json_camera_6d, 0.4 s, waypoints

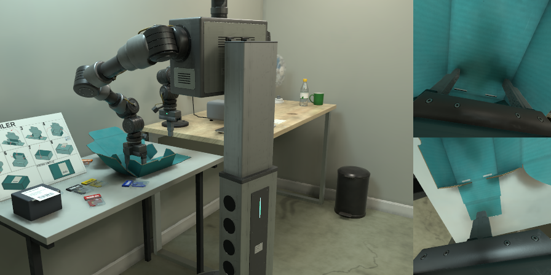R -180 -19 1838, 0 97 25, -78 -15 60, 0. L -323 144 1684, 1 97 25, 79 15 -60, 96. Base. Camera 568, 0 -97 -25
{"right": {"position": [-0.180, -0.019, 1.838], "rotation": [-0.620, 0.200, -0.759, -0.785, -0.153, 0.601], "gripper": 0.000}, "left": {"position": [-0.323, 0.144, 1.684], "rotation": [0.613, -0.200, 0.764, 0.790, 0.148, -0.595], "gripper": 0.096}, "base": [0.000, 0.000, 0.000]}

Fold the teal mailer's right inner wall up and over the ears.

{"right": {"position": [-0.143, 0.007, 1.895], "rotation": [-0.620, 0.185, -0.763, -0.785, -0.144, 0.603], "gripper": 0.000}, "left": {"position": [-0.324, 0.148, 1.684], "rotation": [0.612, -0.201, 0.765, 0.791, 0.148, -0.594], "gripper": 0.096}, "base": [0.000, 0.000, 0.000]}
